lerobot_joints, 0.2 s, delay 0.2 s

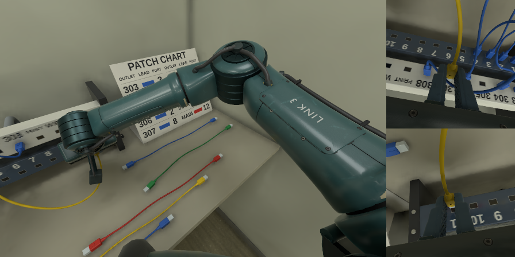R joints 103 -6 -109 85 -116 59 -99, 511 155 93, 59 25 -77, -39 92 0, 13. L joints 138 68 -122 131 -101 85 -97, 423 305 200, 49 20 -85, -38 93 0, 13. Torso joints 441. Base. Head -17 39. Camera 111 -25 445, 74 -23 -63, -30 -95 0
{"right_j1.pos": 103.1, "right_j2.pos": -5.5, "right_j3.pos": -108.9, "right_j4.pos": 85.1, "right_j5.pos": -116.0, "right_j6.pos": 58.9, "right_j7.pos": -98.9, "right_grip.pos": 12, "left_j1.pos": 137.6, "left_j2.pos": 67.5, "left_j3.pos": -121.6, "left_j4.pos": 131.1, "left_j5.pos": -100.6, "left_j6.pos": 84.6, "left_j7.pos": -97.4, "left_grip.pos": 12, "t1.pos": 440.8, "forward.pos": 0.0, "left.pos": 0.0, "turn_left.pos": 0.0, "pan.pos": -17.3, "tilt.pos": 39.0}

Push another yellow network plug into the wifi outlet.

{"right_j1.pos": 103.1, "right_j2.pos": -5.5, "right_j3.pos": -108.9, "right_j4.pos": 85.2, "right_j5.pos": -116.0, "right_j6.pos": 59.0, "right_j7.pos": -98.8, "right_grip.pos": 6, "left_j1.pos": 138.3, "left_j2.pos": 65.3, "left_j3.pos": -119.0, "left_j4.pos": 134.1, "left_j5.pos": -94.3, "left_j6.pos": 86.9, "left_j7.pos": -93.1, "left_grip.pos": 6, "t1.pos": 440.8, "forward.pos": 0.0, "left.pos": 0.0, "turn_left.pos": 0.0, "pan.pos": -17.2, "tilt.pos": 39.0}
